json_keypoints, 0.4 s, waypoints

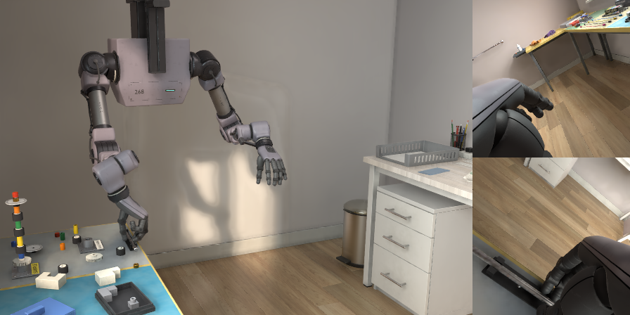R 526 -229 780, -1 -22 -98, 4 97 -22, 12, tips 15 34 124, 22 62 126, 5 59 125, -11 40 66, -27 38 60. L 402 307 862, 21 -17 -96, -97 4 -22, 96, tips 15 12 123, 26 -105 124, 5 -106 125, -16 -106 122, -40 -102 103. Base. Camera 2037 -574 1379, -88 41 -22, 42 91 0
{"right": {"points": [526.9, -202.8, 896.8, 525.2, -245.0, 783.3, 526.4, -213.8, 776.2], "thumb": [15.3, 33.8, 124.3], "index": [21.8, 62.2, 125.9], "middle": [5.0, 59.4, 125.5], "ring": [-11.3, 40.1, 66.3], "little": [-27.1, 37.8, 59.6]}, "left": {"points": [377.1, 327.8, 977.7, 345.8, 309.4, 849.5, 458.9, 304.6, 875.0], "thumb": [15.0, 12.0, 123.1], "index": [25.9, -105.4, 124.4], "middle": [5.0, -106.2, 125.3], "ring": [-16.1, -106.3, 121.7], "little": [-39.7, -102.0, 103.2]}, "base": [0.0, 0.0, 0.000]}

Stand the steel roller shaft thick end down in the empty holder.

{"right": {"points": [526.8, -202.7, 896.8, 525.4, -239.2, 782.0, 526.2, -219.7, 777.6], "thumb": [15.3, 39.1, 124.4], "index": [21.7, 58.2, 124.9], "middle": [5.0, 51.8, 124.8], "ring": [-11.4, 39.5, 66.0], "little": [-26.9, 37.8, 59.7]}, "left": {"points": [378.7, 327.0, 978.5, 345.8, 309.4, 850.5, 459.1, 304.2, 874.7]}, "base": [0.0, 0.1, 0.000]}
